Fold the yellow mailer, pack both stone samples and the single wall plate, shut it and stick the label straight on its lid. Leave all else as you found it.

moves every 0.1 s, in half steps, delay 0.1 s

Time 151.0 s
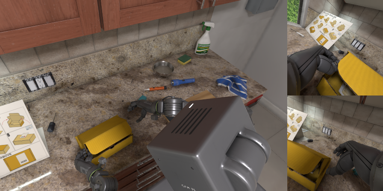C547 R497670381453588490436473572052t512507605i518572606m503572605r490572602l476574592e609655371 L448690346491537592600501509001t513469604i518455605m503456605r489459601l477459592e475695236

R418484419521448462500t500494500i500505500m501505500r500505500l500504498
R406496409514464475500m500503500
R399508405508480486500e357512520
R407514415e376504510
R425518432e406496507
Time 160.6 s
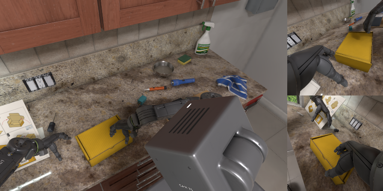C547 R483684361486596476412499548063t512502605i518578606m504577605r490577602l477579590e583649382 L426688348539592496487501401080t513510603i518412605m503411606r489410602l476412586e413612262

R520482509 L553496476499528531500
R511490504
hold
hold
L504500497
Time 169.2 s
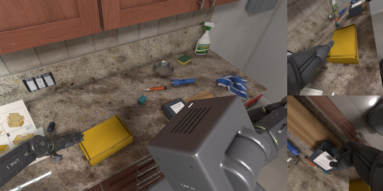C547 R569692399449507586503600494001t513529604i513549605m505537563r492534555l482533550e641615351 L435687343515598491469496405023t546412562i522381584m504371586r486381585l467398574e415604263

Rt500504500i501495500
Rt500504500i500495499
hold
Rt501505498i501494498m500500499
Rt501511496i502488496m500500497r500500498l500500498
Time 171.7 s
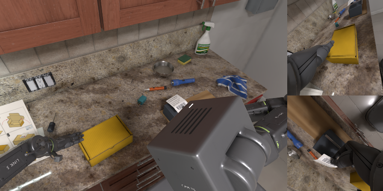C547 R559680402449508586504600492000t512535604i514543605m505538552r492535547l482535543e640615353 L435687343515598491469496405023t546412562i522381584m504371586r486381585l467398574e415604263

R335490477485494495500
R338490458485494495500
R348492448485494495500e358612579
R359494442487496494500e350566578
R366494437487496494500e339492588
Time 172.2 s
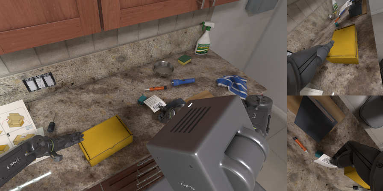C547 R525679399447519583508598482000t512535604i514543605m505538552r491536547l482535543e614644373 L434687343515598491469496405023t546412562i522381584m504371586r486381585l467398574e415604263

R372492432487496494500e329430590
R375492427486496490500e315400579
R374492423484496489500e311394557
R371492416484496489500e305398532
R367496408484496491500e298396506
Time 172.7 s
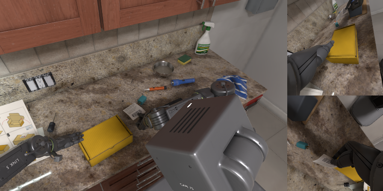C547 R502679386446529579512596474000t512535604i514543605m505538552r491536547l482535543e587634386 L434687343515598490469496405023t546412562i522381584m504371586r486381585l467398574e415604263

R371504404484496491500e303400481 L502498498
R379524406484496493500e312414459
R397544417487498494500e340436450
R433556443491498496500e384464456
R466558470e431494470
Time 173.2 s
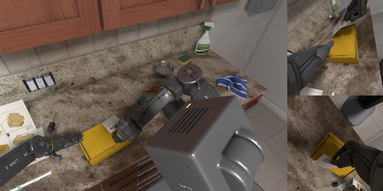C547 R476683368447540575519591464000t512535604i514543605m505538552r491536547l482535543e545615381 L434687343515598491469496405023t546412562i522381584m504371586r486381585l467398574e415604263

R490542488
hold
hold
hold
hold
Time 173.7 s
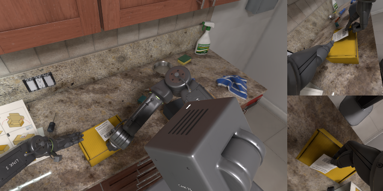C547 R473689366447542574520591463000t512535604i514543605m505538552r491536547l482535543e541616380 L434687343515598491469496405023t546412562i522381584m504371586r486381585l467398574e415604262

hold
hold
Rt504514494
R506498501
hold
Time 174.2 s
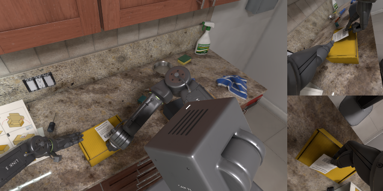C547 R473690365446542573520591463000t512535604i514543605m505538552r491536547l482535543e541616380 L434687343516598491469496405023t546412562i522381584m504371586r486381585l467398574e415604262

hold
R504498501
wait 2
R505500495495504507500
R506500491492508514500
R506500491489510516500
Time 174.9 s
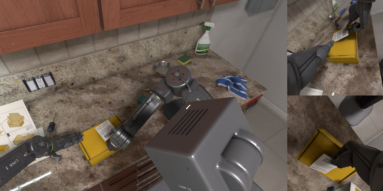C547 R473689366446542573519591462000t512535604i514543605m505538552r491536547l482535543e542616380 L434687343516598491469496405023t546412562i522381584m504371586r486381585l467398574e415604262

R507498493490510514500
R505498495
hold
hold
hold
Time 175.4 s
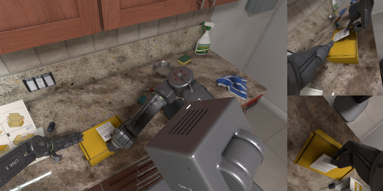C547 R474690364447542574510590457000t512535604i514543605m505538552r491536547l482535543e545618381 L434687343516598491469496405023t546412562i522381584m504371586r486381585l467398574e415604262

hold
L523502514
L546506530
L573510554
L594514568
L606514578
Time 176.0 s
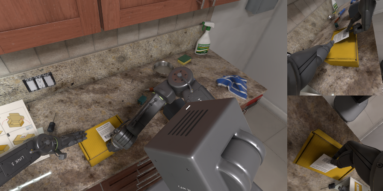C547 R474690364447542574510590457000t512535604i514543605m505538552r491536547l482535543e545618381 L439688346516598490469496405023t546412562i522381584m504371586r486381585l467398574e416603268

L608516578
L588522561
R502498498t503510496i502489495 L562528541
Rt501503499i501496499 L535530522
Rt500499500i500501500 L518528509
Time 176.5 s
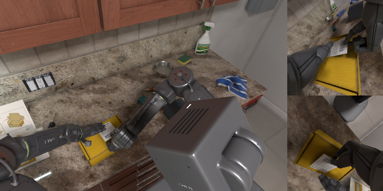C547 R474690364447542574510590456000t512535604i514543605m505538552r491536547l482535543e544618381 L457692360515598490469495405023t546412562i522381584m504371586r486381585l467398574e426600290

R500494500t500499500i500501500 L506528501
R501490504t500498500i499502500 L504528499
R501488506t500498500i499504500 L502530498
R501486506t501501500i500502500 L502530500
R499486506t501495500i499513500m500499502r500500501l500500501 L502530498
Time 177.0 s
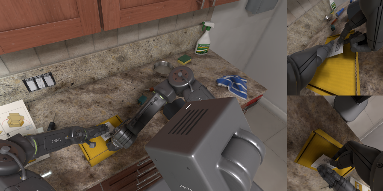C547 R474688365447542574510590457000t512532604i514543605m505538552r491536547l482535543e545617382 L458698361515598490469496405023t546412562i522381584m504371586r486381585l467398574e426604292

R499482506t501500500i499507499m500499504r500499503l500499503 L502528498r499498498
R499482508t500495500i499512497m500499505r500499503 L502526498r498499498
R499482508t500490500i499514496l501498504 L502526498r497500499
R501486506t500485500i499519496m500501503r500499504l500500503 L502522500i500498498m498502503r496500500
Rt500482500i500520496m500500504r500499504 Li500498497r496501501
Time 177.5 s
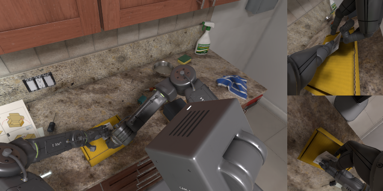C547 R473685367447541574510590457013t513524605i513563604m505537558r491535550l482533546e546615382 L458701361516599494469500405025t546412562i522381584m506368581r488376579l467398574e426607292

Rt500488500i500516497m500500504r500499504l500500501 Lm497504505r495502502
Rt500493500i500509499r500500502l501500501 Li500499498m497506507r495503503
Ri499503501r500500502 Li500499497m496507508r495504504l499499498
Ri499499502 Lm496508509r494505504
Ri499496503l500499501 Li500499497m496508510
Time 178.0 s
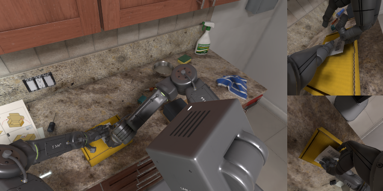C547 R473685367447541574510590457037t513509605i513581601m505537562r491534555l482534548e546615382 L458702361516599496469501405026t546412562i522380583m505367580r487375577l467397573e425607292

Ri499494503 Li500499496m496509510r495506506l500499497
Ri500492502 L502512498488500500500m496509511r496506507
Ri500492501 Lm497508510r496507507
Ri500494501l501500501 Li500501501m497509510r496507508l500499500
R502500502i500495500 Li500500502m497510511l500501502
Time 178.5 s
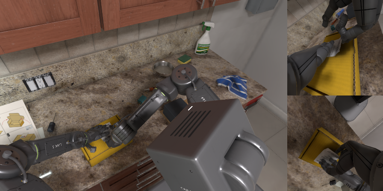C547 R473685367447542574510590457032t513509605i512571605m505537562r491534556l482533549e546615382 L458702361516599495469501405026t546412562i522380579m504367581r485376577l466397570e425608292

Ri501497500 Lm497510512r496507509l500501501
R506500499 Li500501502m497511512r497508509
R507500495 Li500500501m497513514r497508509
R514500487i501500500 Lm497514514
R521500482 Lr497508509l500500501
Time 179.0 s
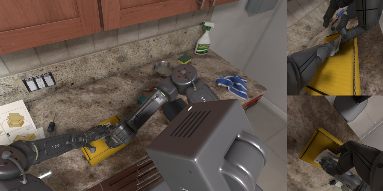C547 R474685366447542574510590457031t513509605i512568605m505537562r491534556l482533550e546615382 L458702362516599496468501405026t546412562i522380582m504368582r485376578l466397571e425608292

R528500477i500501500 Lm497514514r497508509
R532500476
R535498481 Lm497515514r497509510
R539496489t500499500i500502500
R558492516t500493500i500508500 L501500496m497515514r497510511l500500499
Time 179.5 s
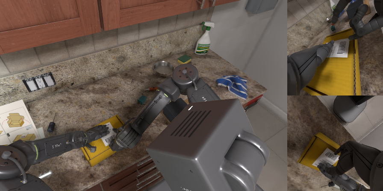C547 R479685362447541574510590457031t513509605i513569605m505537562r491534556l482533550e548615382 L458702362516599496469501405025t546412562i522379582m504369583r485377579l466397572e425608292

R581486544500498500500t500498500i500502500 L501484494m497515514r498511511
R595482576500492500500t500494500i500505500e635470528 L499478486489516506500m497515514r498510510
R597478596500486500500t500497500i500502500 L499480472494536511500m498514512r498510509e478510469
R591478609500480500500t500492500i500508500 L499490464499550514500r499508507
R584478615500476500500 L497504462501552514500m500507506
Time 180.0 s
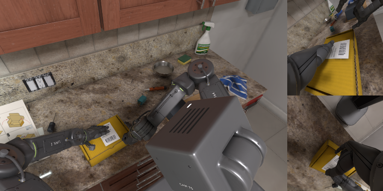C547 R492682371444541572511590457040t512503605i513575606m505537562r491534556l482533550e566611387 L458699361514599493463499407021t546412562i522379582m501377592r483384588l466397571e424606290

R579478620500472500500t500494500i500506500e668498484 L497518470500540512500m501503503r500502502l500500501
R577478622500472500500e656512474 L498530480m501502502r501500500
R567482610500476500500t500494499i500506499e627520473 L502540487m502502502r501499499
R552486586502480500500t500494498i500506498e587514476 L504546491m504506505r502499499
R533492557 L505544493m505505505r502500500
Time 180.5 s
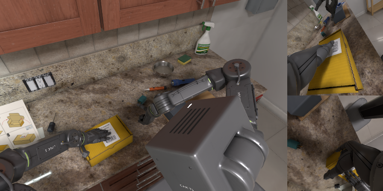C547 R507678393433542561518589459054t512494605i513584605m505537562r491534556l482533550e597610384 L457700357506600495443499418023t546413562i522380582m497374589r481384587l466397572e420612285

R518496531502492500500 L503538495490504502500m506506506r503499500l500500499
R507500517t500499500 Lm507508509r503500501
L506524501i500503503m508508509r504502502
L508502501i500503503m508510512r505504505
L510478498i499502502m508509511r504505506
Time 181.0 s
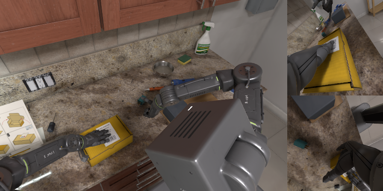C547 R511677400430542558521590461061t512489603i513589604m505537562r491534556l482533550e603611382 L456703356508600499443504418026t546413562i523379581m499368581r483376580l466397571e419616283

L518470485i499500499m509510511r504506507
L527472469i499499499m509511511r503502502l500500501
L534482453i500499499r502500499
L535496447m503507506r500497496
L527512458m502505504r498496495
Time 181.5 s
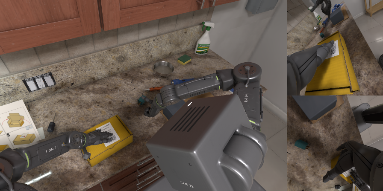C547 R511677401430542558521590461061t512490603i513589604m505537562r491534556l482533550e604611382 L460699353506600493442498419021t546413562i522379581m509379593r488383588l466397572e421607284

L518528474m500503502
L508540486m499502502r498496495l500500499
R500500500 L505546493m501502502
L503544495m500502502
Lm500503504r499499498
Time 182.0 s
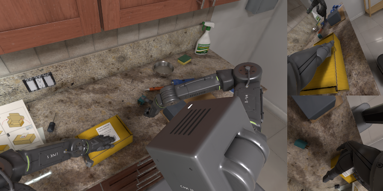C547 R511677400430541558521590461061t512490603i513589604m505537562r491534556l482533550e603611382 L462702348507600496442501418025t546413562i522379581m509371585r486378582l466397571e421609284

Lm499506507r499503503
Lm498507508r499504504
Lm496507509r499504504l500500501
Li500501501m495508510r499505504
Lm494509511
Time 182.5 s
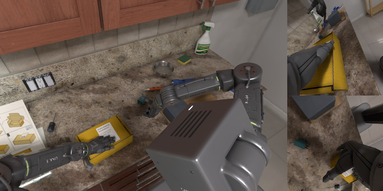C547 R511677400430541558521590461061t512490603i513589604m505537562r491534556l482533550e603611382 L463704348508600499442503419027t546413562i522379580m509367581r486376579l466397571e420610283

Lm495510512r499505504
Li500502502m495511512r499506506
Lm494512513
Li501502503m494512514r499506507
R501502504 Li501502503m493513514r500506507
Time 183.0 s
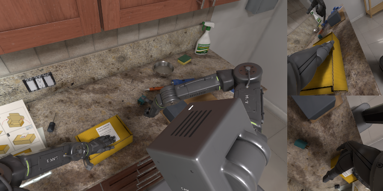C547 R511677400430541558521590461061t512490603i513589604m505537562r491534556l482533550e603611382 L463704348508600498442503419027t546413562i522379580m507367580r484376577l466397572e420611284

Lm493514514r500506508
Lm492516516
Li501503503m492517517r501507508
Lm492517517r501507509
Li501502502m492518517r502509510
Lm491516516
Lm491517516r502507508
Lm491517516
L500516498m491519517
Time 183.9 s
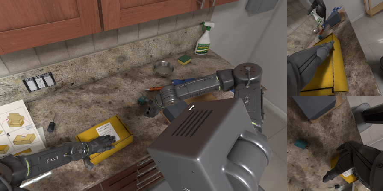C547 R511677400430541558521590461061t512490603i513589604m505537562r491534556l482533550e603611382 L463703349508600499441504419026t546413562i522380582m505368582r484377579l466397572e420611283

L500496498r503507508
L493472495m491520517r503508509
L473446487m491520517r504508509
L450428472i500499499m493519515
L429422456m495513510r500499499e474472413
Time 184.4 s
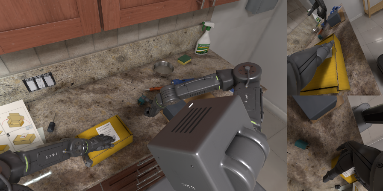C547 R511678401430542557521590461061t512490603i513589604m505537562r491534556l482533550e603611382 L462699348506600495441500419019t546413562i523381583m498381594r487384588l466397572e420607283

L417424444m498499499r499495494e468490392
L411436435m501487490r499494494e465518376
L407448427m507486489r499496496e467544366
L406458422m507488490e475558362
L408466419m505494494e486554377
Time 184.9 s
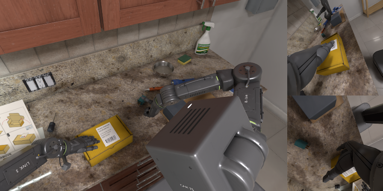C547 R511677401429542558521590461061t512490603i513589604m505537562r491534556l482533550e604611382 L446686337505600492441497419022t547413562i523380582m500376590r485378582l466397572e414606262

L422474429
L441480446m501499499
L465488466
hold
hold
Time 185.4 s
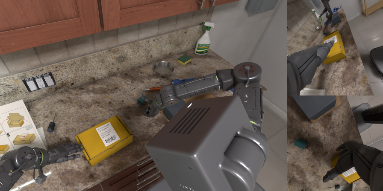C547 R511677400430542558521590461061t512490603i513589604m505537562r491534556l482533550e603611382 L433682326505600492441497419024t546413562i523380582m503371586r485378582l466397572e413613243

hold
L500498498
hold
hold
hold
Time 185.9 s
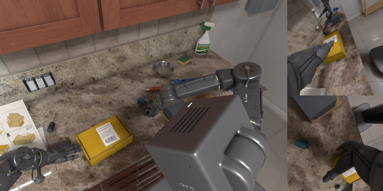C547 R511677401430542558521590461061t512490603i513589604m505537562r491534556l482533550e603611382 L433681326505600492441496419024t546413562i523380582m503371586r485378582l466397572e413613242

hold
hold
hold
hold
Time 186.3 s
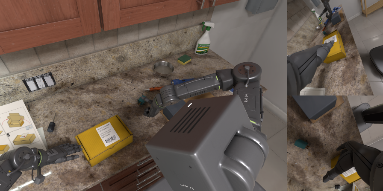C547 R511677401430542558521590461061t512490603i513589604m505537562r491534556l482533550e603611382 L433681326505600492441496419024t546413562i523380582m503371586r485378582l466397572e413613242

hold
hold
hold
hold
hold
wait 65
done
